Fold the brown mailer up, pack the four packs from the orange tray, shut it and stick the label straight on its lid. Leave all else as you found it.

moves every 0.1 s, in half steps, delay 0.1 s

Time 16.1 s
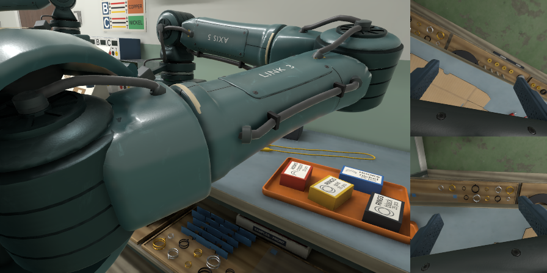C520 R488550378500600500408500538110e543505328 L411532431500600499408500539110e345488397

hold
E490503
E466510
E438518
E420523
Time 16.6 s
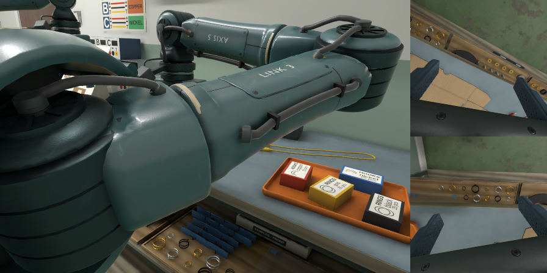C520 R488550378500600500408500538110e543505328 L411532431500600499408500539110e345488397

E425521
E450514
hold
hold
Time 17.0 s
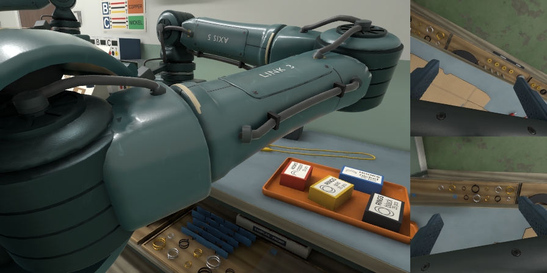C520 R488550378500600500408500538110e543505328 L411532431500600499408500539110e345488397

hold
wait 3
R500498500 L500498500
R500488500e500488500 L500488500e500488500
R500472500e500472500 L500472500e500472500
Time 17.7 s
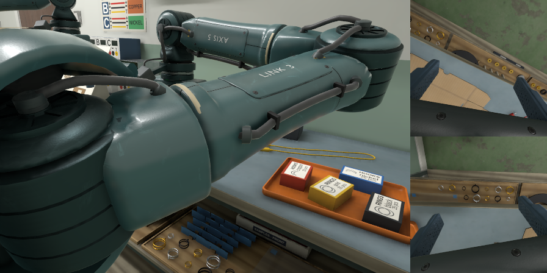C520 R488550378500600500408500538110e543505328 L411532431500600499408500539110e345488397

R500456500e500458500 L500456500e500458500
R500450500e500454500 L500450500e502454499
R500450500e498454501 L500450500e502454499
R500456500e500456500 L500456500e500458500
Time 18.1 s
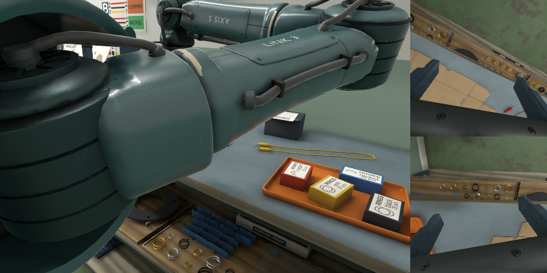C520 R488542378500600500408500538110e543497328 L411524431500600499408500539110e345480397

R500472500e500464500 L500472500e498464501
R500490500 L500490500
hold
hold
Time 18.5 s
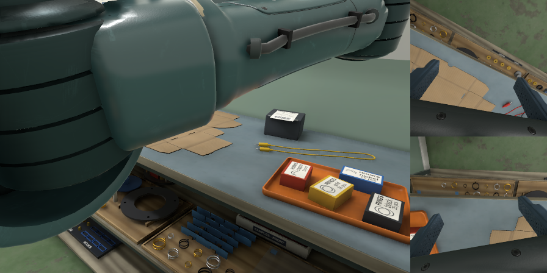C520 R488536378500600500408500538110e543490328 L411518431500600499408500539110e345473397

hold
hold
B501501499
B505505495
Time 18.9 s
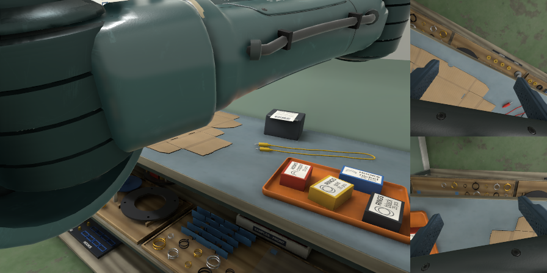C520 R488536378500600500408500538110e543490328 L411518431500600499408500539110e345473397

L500500500 B512510489
B520517483
B528523477
B534527471
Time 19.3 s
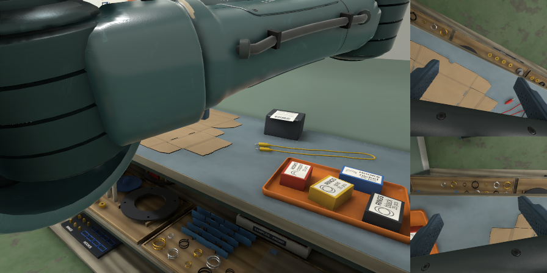C520 R488536382500600500409500541110e542490330 L413517437500600500409500542110e346473404

B538531467
B541533465
B543535463
B543535462
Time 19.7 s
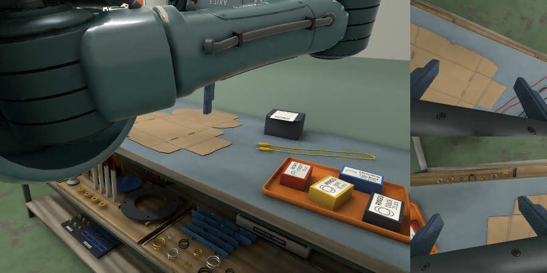C520 R490536394500600500413500549110e539490338 L420518456499600500413500550110e351473430

B542534463
B540532466
B536529469
B530525474
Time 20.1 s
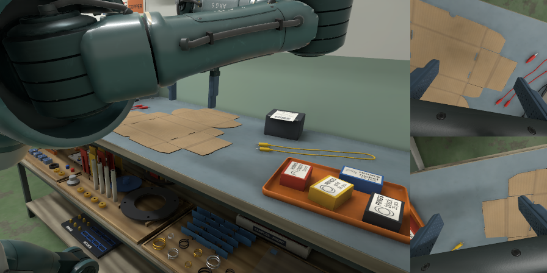C520 R494536408500600500418500558110e537490347 L431518477499600499419500559110e359473458

B524520479
B517514485
B510508491
hold
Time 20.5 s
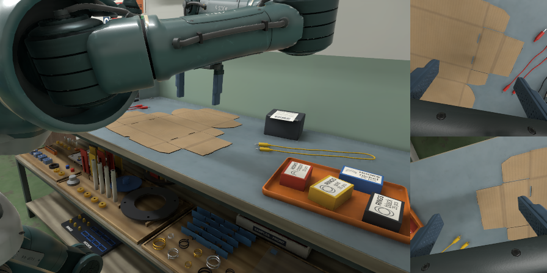C520 R497536417500600500422500563110e536490353 L439518490499600499423500564110e366473475

hold
hold
hold
hold
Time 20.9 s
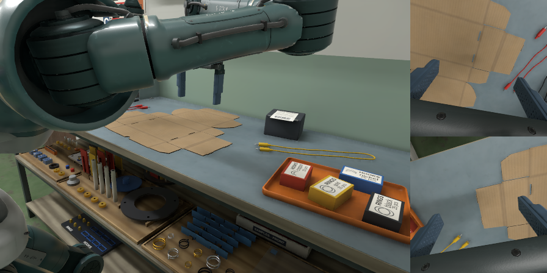C520 R497536417500600500423500563110e536490353 L439518490499600500423500564110e367473476

R527518545500502500460 L515542493500502500460
R553538589500502500460 L531586485500502500460
R566550610499504501460 L539610482500502500460
R566550610500504500460 L538606481500502500460e531528513
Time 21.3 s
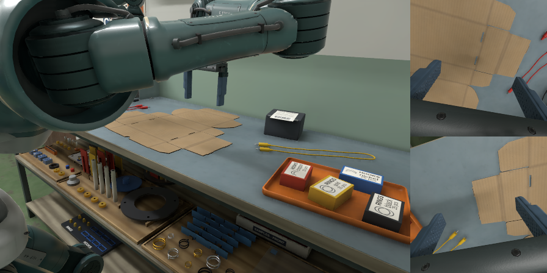C520 R503540426500600500423500564098e534492359 L442526489499600500424500565100e369476478

R565546609503504500460 L536602479501504499460e534526510
R565546609503502500460 L536600482501504499468
R559542598501502499460 L532590484
R546534577501502499460 L524568487499502499500
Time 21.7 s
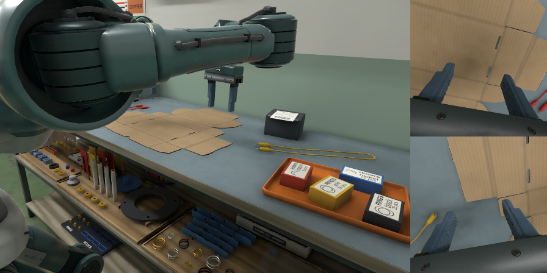C520 R516550449499600499425500566062e528498375 L450548485499600500425499566064e376483481

R527520545503502497460 L513538493
R510508518501500499460
R502500504501500499464 L501500499
hold
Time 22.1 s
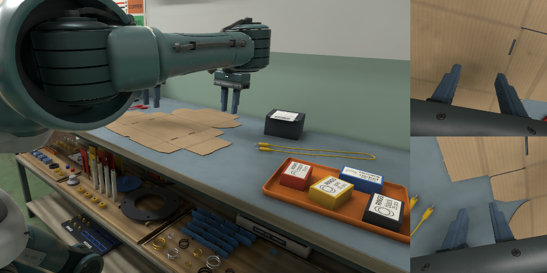C520 R523554459500600499425500567026e521501384 L453557483500600500426500567050e380487482

hold
hold
R499546499 L500536500
R497590500 L500570500e511524505
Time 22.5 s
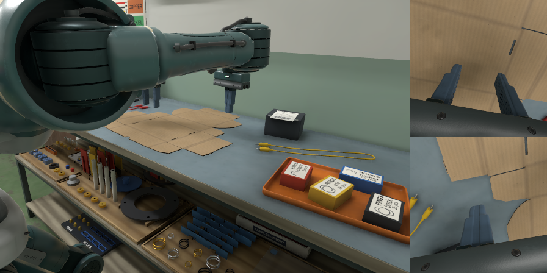C520 R523554459500600500426500567000e521501384 L453557483500600500426500567050e380487482

R496604502 L499580501
R493578504 L501560501
R494550503 L500544500
R497530503 L500534500
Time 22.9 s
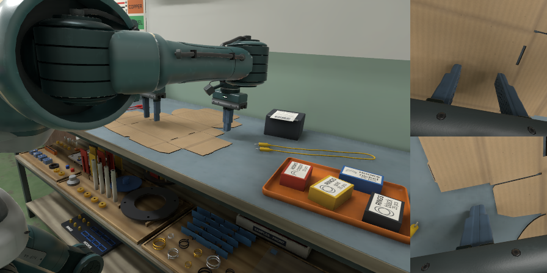C520 R522572459500600500426500567000e521509385 L453571483500600499426500567050e382492483

R499518501 L500524500
R499516501 L500518500
R500512500 L500512500
R501508501
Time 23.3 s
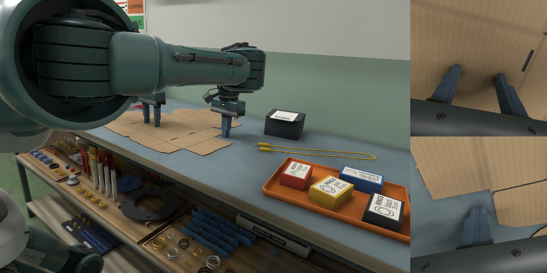C520 R521577459500600500426500567000e520512385 L453576483500600500426500567051e383495483

hold
hold
R492506509 L500520500
R485504516 L500526500
R478504520
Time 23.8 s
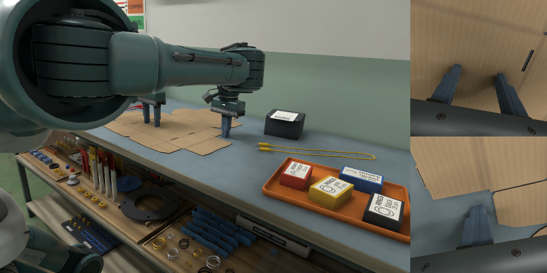C520 R521577460500600500426500567000e520512386 L453576483500600500426500567051e383495483

R486504517 L500528500
R493498510
R495490509
R495480509
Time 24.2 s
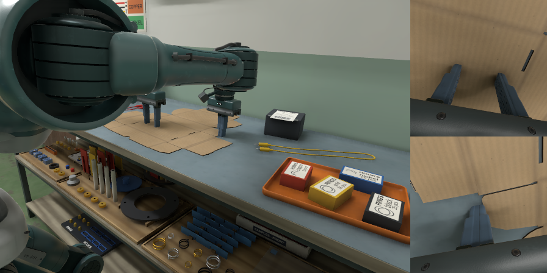C520 R518577462501600499426501567000e517512388 L453576483500600500426500567051e383495483

R493474510
R490468513
R486466514
R482464519
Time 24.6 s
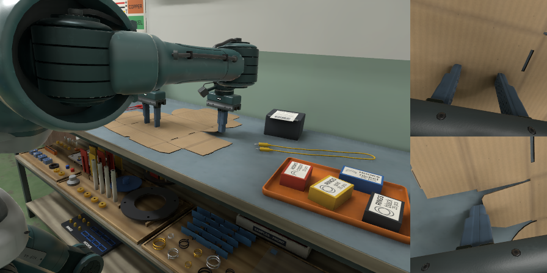C520 R518572462501600499426501567000e517510389 L453576483500600500426500567051e383495483

R482468519
R494478506
R514496491
R528522480
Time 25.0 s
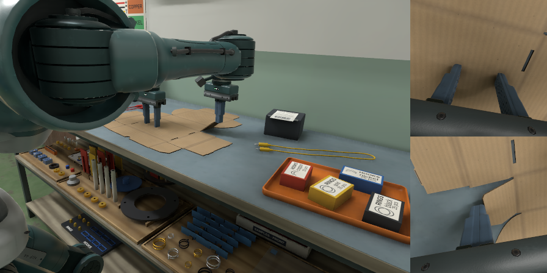C520 R515565464501600500426501567000e516506390 L453576483500600500426500567051e383495483

R526542481
R514556491
R503556503
R500538506
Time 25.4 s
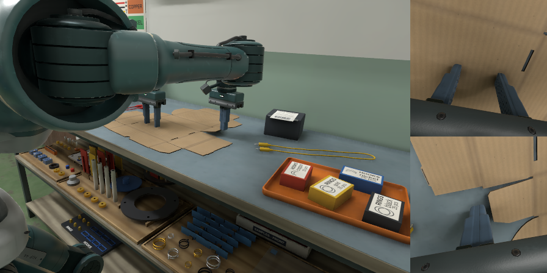C520 R520571461500600500426500567000e519510386 L453576483500600500426500567051e383495483

hold
R500504503
hold
R500502503
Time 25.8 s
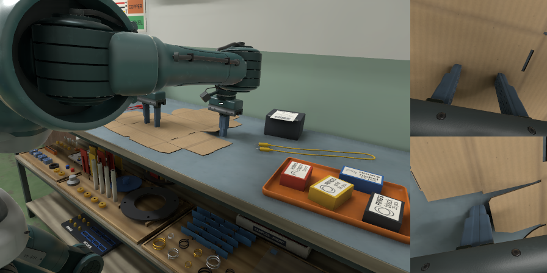C520 R519576461500600500426500567000e519512387 L453576483500600500426500567051e383495483

R496502507
R490498513
R489490514501500501500
R490478513503500503500
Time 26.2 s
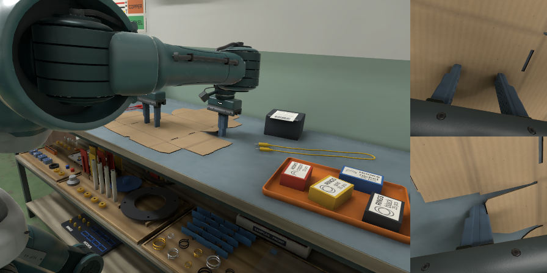C520 R518576462500600500426500567000e518512388 L453576483500600500426500567051e383495483

R488470516507500504500
R481466520510500504500
R472462529511500503500
R460462539513500501500
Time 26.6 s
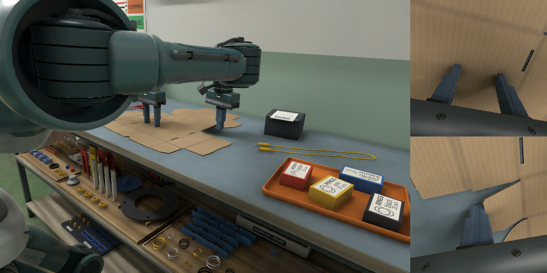C520 R516570464498600504426496567000e518509387 L453576483500600500426500567051e383495483

R446468551514502500500
R439478558514502497500
R439498558510502493500
R446518554507500490500
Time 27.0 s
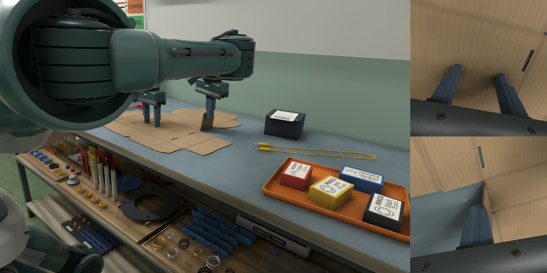C520 R506562473499599514426490567000e514506391 L453576483500600500426500567051e383495483

R456538544504500487500
R465548533501500487500
R477554525498500490500
R488552516496500493500
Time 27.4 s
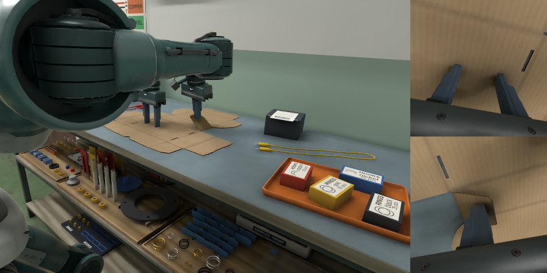C520 R496568482508598517426494567000e504508399 L453576483500600500426500567051e383495483

R495542509494500494500
R503518503
R513476493503500503500
R523434475506500506500
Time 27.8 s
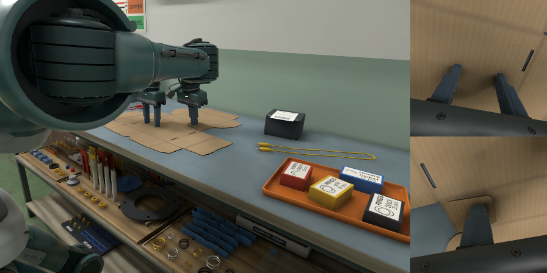C520 R494574484512598515425499567000e498511403 L453576483500600500426500567051e383495483

R538420445
R542444415497500500500 L499528499500500500500
R531476395493500499500e584466420
R510498385489500500500
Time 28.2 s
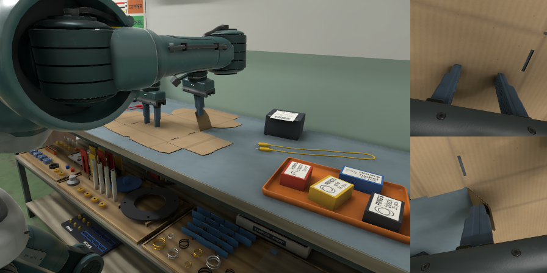C520 R500561473511598517426497567000e514503392 L453576483500600500426500567051e383495483

R486514382487500505500
R466524385487500507500
R455528385486500509500
R452528385485500510500
